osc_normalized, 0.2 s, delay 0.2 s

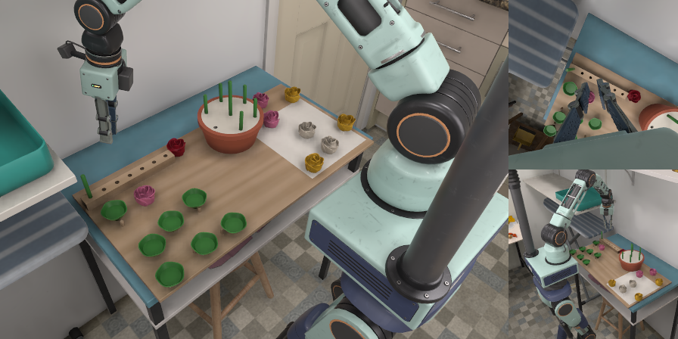R 577 270 968, 12 11 -99, 68 -73 0, 20. Base. Camera -146 531 1586, 50 -49 -72, -67 -74 3

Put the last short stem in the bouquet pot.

[-0.013, 0.182, -0.100, 0.032, -0.026, 0.146, 0.70, 0.000, 0.000, 0.000]
